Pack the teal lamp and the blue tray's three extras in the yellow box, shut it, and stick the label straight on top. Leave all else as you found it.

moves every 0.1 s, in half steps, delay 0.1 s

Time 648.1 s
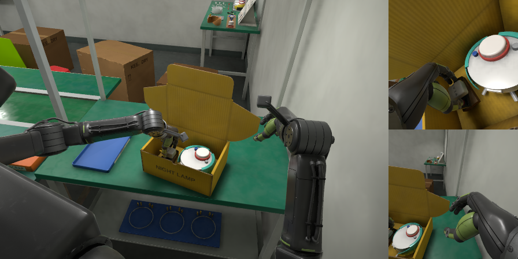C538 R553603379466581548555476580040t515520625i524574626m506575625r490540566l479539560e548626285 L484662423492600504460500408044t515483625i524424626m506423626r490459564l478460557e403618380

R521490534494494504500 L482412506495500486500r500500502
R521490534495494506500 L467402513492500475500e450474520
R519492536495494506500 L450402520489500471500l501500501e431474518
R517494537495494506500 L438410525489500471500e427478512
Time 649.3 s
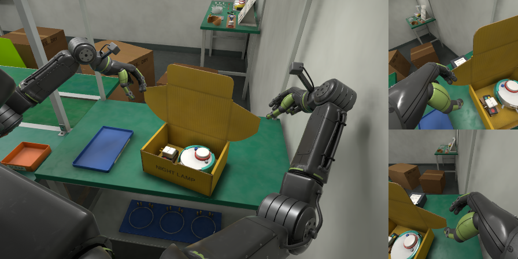C538 R566603404448579531545495589040t515519625i524574626m506575625r490540566l479539560e547603310 L454610443542589484460503408045t515483625i524424626m506423626r490460566l479461560e371604385

R496522524494494504500 L495498581486500475500
R487524515496496504500 L517528563486500479500
R490514505 L517526533
R496502498 L506508505498498498500
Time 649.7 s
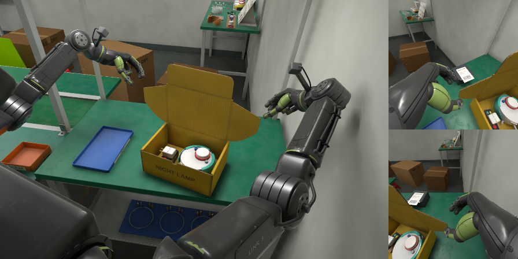C538 R565609411443578525540500591040t515519625i524574626m506575625r490540566l479539560e544596316 L452608460558577474460500409045t515483625i524424626m506423626r490460566l479461560e380601388

hold
L499498494
hold
hold
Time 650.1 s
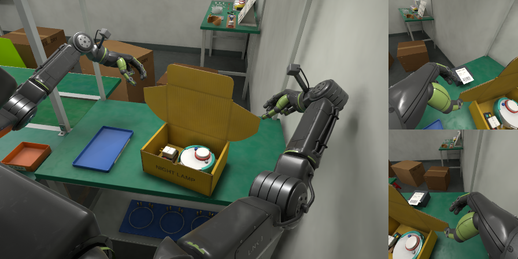C538 R565609411443578525540500591040t515519625i524574626m506575625r490540566l479539560e544597316 L453609461559576474460500408045t515483625i524424626m506423626r490460566l479461560e381601388

L502500498
L504500496
hold
L500498496
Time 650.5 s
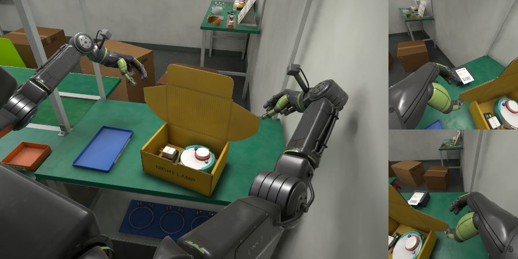C538 R565609411443578525541500591040t515519625i524574626m506575625r490540566l479539560e544597317 L453610461559577474460499408045t515483625i524424626m506423626r490460566l479461560e381601388

hold
hold
R490512501t500506500i500495500m500495500 L509510491t500495500i500506500m500506500
R478526504 L519524486502502500500
R474532504t500506500i500495500m500495500 L523530486t500495500i500506500m500506500
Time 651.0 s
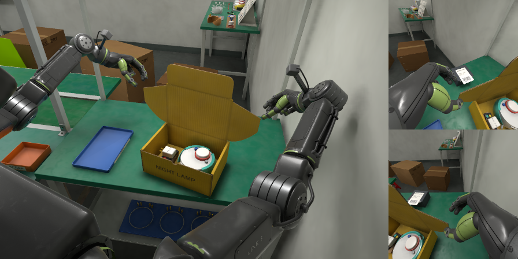C538 R564610411443578525541500591038t515521625i524573626m506574625r490540566l479539560e544598316 L454611461559577474460500408042t515482625i524425626m506425626r490460566l479461560e382602388

R474530506t500505500i500494500m500495500 L523526486500502498500t500495500i500506500m500506500
R474530506t500505500i500495500m500495500 L525528484t500496500i500506500m500506500
R476528504500502500500t500505500i500494500m500495500 L521526486t500495500i500506500m500506500
R486516501t500505500i500494500m500495500 L511516491t500495500i500506500m500506500
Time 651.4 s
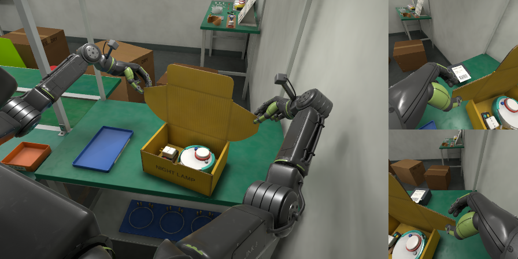C538 R559618413443578525541500591023t515528625i524566626m506566625r490540566l479539560e542605316 L460618458559576473459500409027t515476625i524433626m506433626r490460566l479461560e383606387

Rt500505500i500494500m500495500 L504502496502502500500t500495500i500506500m500506500
Rt500505500i500494500m500495500 Lt500495500i500506500m500506500
Rt500505500i500494500m500495500 L500496496500500500500t500495500i500507500m500506500
Rt500505500i500494500m500494500 Lt500495500i500507500m500506500
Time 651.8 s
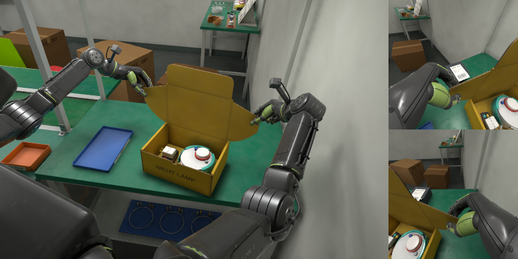C538 R558620414443578526542500591010t515534625i524559626m506560626r490540566l479539560e541607316 L461620458559576473458501409014t515470625i524441626m506441626r490460566l479461560e383607386

Rt500505500i500494500m500494500 Lt500495499i500507499m500506499
Rt500506500m500494500 Lt499494500m500505499
Rt500504499i499497499m500499499
Rt501511495i498495497m500497497r500500498l500501498 Lt500499500m500501500
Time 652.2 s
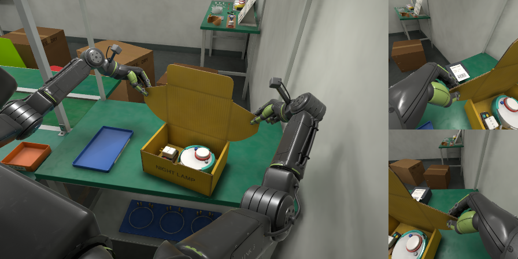C538 R558620414443578526542500591000t515538625i524553626m506554626r490540566l479539560e541607316 L461620458559576473458500409001t515464624i524448626m506448625r490460566l479461560e383607386

R496500494500502500500t502517493i498492496m499494496r500500497l501500497 L498498496500498500500t501494497i498504498m500503498r500500498l500500499
R490500483500514500500t502517493i498491496m499493496l501501497 L492498483500484500500t502487494i498507497m499506496r500500497l500500497
R483498469502528502500i498490496r500500497l501501497 L489498465500470498500t502484494i498509497m499508496l501500497e446526483
R475498462502534504500r500500497 L488496455500464496500i498508497r500500497
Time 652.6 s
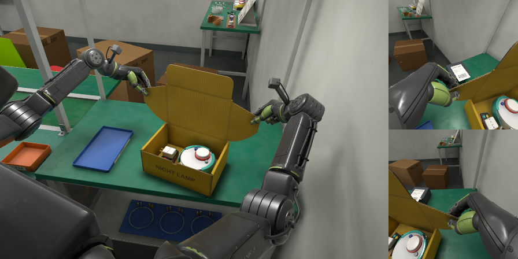C538 R557620413444578528546500589000t515540624i524553625m506554625r490540563l479539557e541610314 L461620457560576476463500407000t515463624i523449625m506449625r490460565l479461559e381609386

R469498463503536506500i498491497m500492497r500500497l500500498 L492496453498464496500r500500497l501499497
R465498469504536506500r500500497l500500498 L502496452497466494500
R460500475504534504500 L510498453499466494500r500500497l500500498
R456500480502534504500r500501497l500501498 L516498452500466496500r500500497l500500498
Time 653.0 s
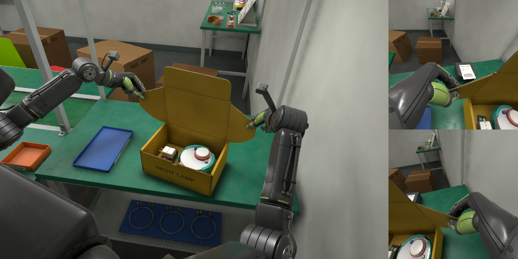C538 R552620406453576545568500573000t514540624i524553626m506554625r490540560l479540554e540624303 L459620448566575494490501401000t514463624i523450625m506449625r490460561l480460555e369615381

R454500482502534504500 L518498454500466496500
R453498486504534504500i497489495m499496497l500501498 L520496456500466496500t502484494m500504497r500499497l500499498
R451498490504534504500t501517493r499501499 L524496458500464496500
R451498494504534502500e463520513 L529496461500464496500
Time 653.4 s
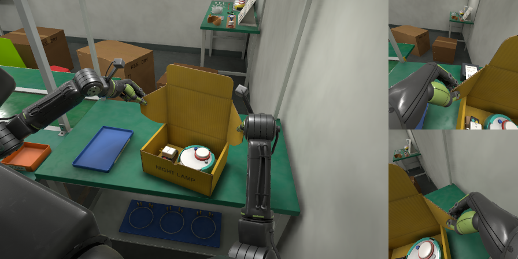C538 R544620402465573558586500552000t516539624i524554626m506551624r491541557l479541552e534633300 L461620440568573512516501401000t516463624i524448626m506451624r491460558l479460553e370620378

R452500498504532502500m500497499r499501499 L531498463502466496500t500484494i497510496m499503499r499499499l500499499
R452502498506532499500 L533500463504466496500
R448504498508534499500e462512519 L535504461504466496500
R446508499510532499500t498517493m500498499r500501499e473508514 L535508459505468494500i499510496r500498499e566518492
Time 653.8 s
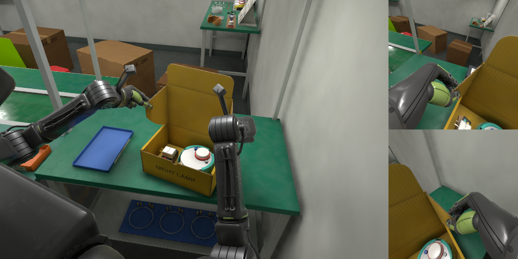C538 R536620401481570569596499527000t518540624i524556626m506551624r490542556l478542551e525638303 L467620433565570532543501410000t517463624i523447626m506451624r490458557l479459551e382626377

R448514496512526497500e482508506 L533514459509470493500e555520487
R452530482518514494500t496516494e496520472 L518528454515482491500
R459546467523502492500e491544437 L502544450521496488500
R469558461523494490500e487552415 L490554453523504490500t496484494
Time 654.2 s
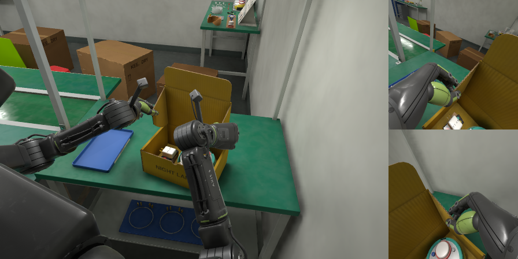C538 R528623400500562578600495504001t519540624i525558627m506553624r490543556l478542551e522640302 L471624426559562551562505422000t518463624i525445626m506451624r490457556l478459551e391631373

R477564462521490490500e494544408 L483560461523508492500
R487568465519486488500e510530403 L479562472521514492500
R497568468515482489500 L478562480520516496500
R498546482507484491500 L487540489512512499500
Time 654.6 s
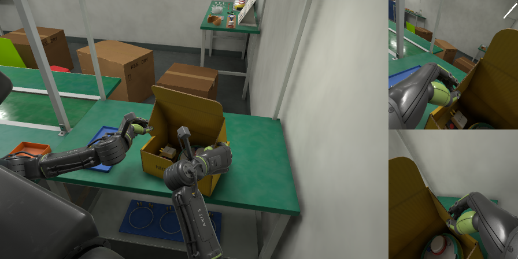C538 R525634391503547588599485504001t517540624i525559627m506553624r490543556l478542551e521650283 L466635418565547560561515422001t517463624i525445626m506450624r490457556l478459551e378639365

L498516496i496512495m500502499
R496510500t496516494m500497499 L500504500498504502500
hold
R496508502
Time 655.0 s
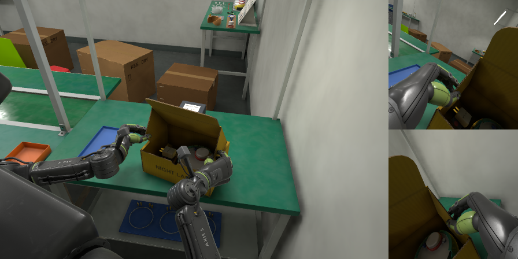C538 R525639389500542591598481509001t517539624i525559627m506553625r490543556l478542551e522651275 L465640416569543559557519420001t516464624i525446626m506451624r490457556l478459551e373640362

Lt498487496i498509497m500501500
Lt499496499i499503499m500501500
Ri496483494m500498499 Lt500501500i500499500m500499500
L500500500t500503500i500497500m500496500
Lt500504500i500495500m500494500
Lt499516499i501482499m500480501r500502503l500500503
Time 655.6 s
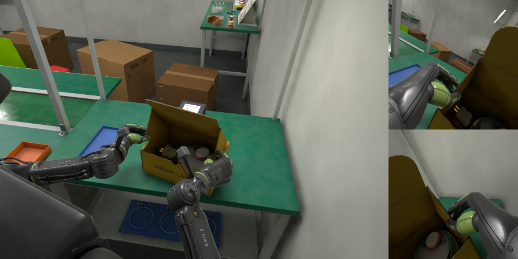C538 R525639389500543590598481509002t516539625i526558627m506553625r490543556l478542551e522651275 L465640416569543558557519420005t517467625i525444626m506450624r490457556l478459551e372640362

Lt499523499i500474498m500475501r500501503l500501503
Rm500499500 Lt499516500i499479499m500479501r500502506l501502506
Li498490500m500486500r500501503l500501504
Ll500500503
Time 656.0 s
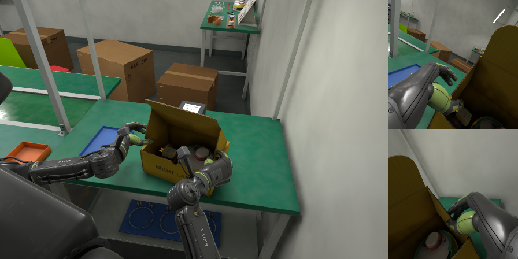C538 R525639389500543590598482509002t516539625i526558627m507552625r490543556l478542551e522651275 L465640416569544558556518419049t515487624i525420625m506425625r490458560l478460555e372640362

Ri494482493 Li500501500r500500502l500500502
Li500501500l501501502
Lr500500502l500500501
Lr500500502l500500501
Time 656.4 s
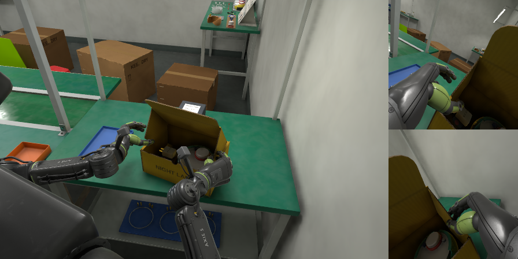C538 R525639389500543590598482509002t516539625i524558627m507553625r490543556l478542551e522651275 L465640416569544558556518419054t515488625i524418625m506419625r490459563l478461558e372640362

Lr500500502
hold
Lr500501501
hold
L498498496
L490496483
L483494465
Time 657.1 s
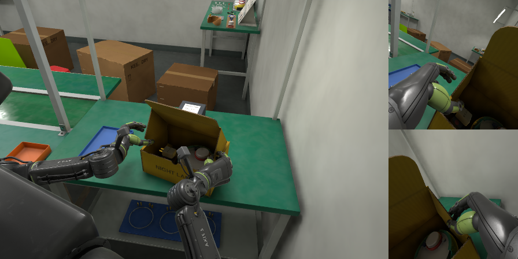C538 R525639389500543590598481509002t515539624i524558627m507553625r490543556l478542551e522651275 L465640416569544558556519419054t515488625i524419625m506419625r490460566l478461559e372640362

L476492450500502502500e477502488
L471488446501504506500e471496492
L469478469499512514500e460478507
L470464501500520524500e452456526
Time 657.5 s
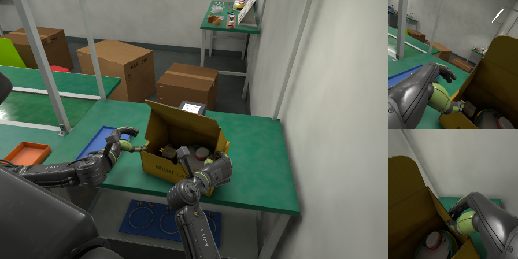C538 R525639389500543590598481509002t515539624i524558627m507553625r490543556l478542551e522651275 L459639406569546556553520418054t515488625i524419625m506419625r490460566l478461559e367640360

L468448527498524528500e447434541
L467436541499524530500e448420545
L472428551499524530500e456414544
L479426556498524528500
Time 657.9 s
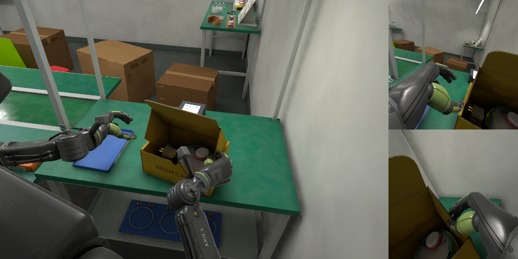C538 R525639389500543590598481509002t515539624i524558627m507553625r490543556l478542551e522651275 L452627412565562544533529410054t515488625i524419625m506419625r490460566l478461559e356627367

L491426555498524528500
L502430552499524530500
L518436547499524530500
L530444540498524528500
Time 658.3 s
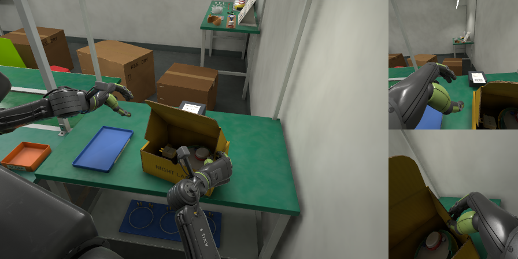C538 R525639389500543590598481509002t515539624i524558627m507553625r490543556l478542551e522651275 L451613424557576532509533406054t515488625i524419625m506418625r490460566l478461559e353611376

L543452530498526528500
L548460520498524526500
L531476509499514516500
hold
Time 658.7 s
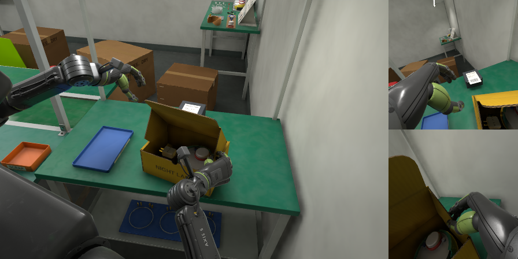C538 R525639389500543590598481509002t515539624i524558627m507553625r490543556l478542551e522651275 L460603430545586522486531406054t515488625i524419625m506418625r490460566l478461559e364602384

hold
hold
hold
hold
hold
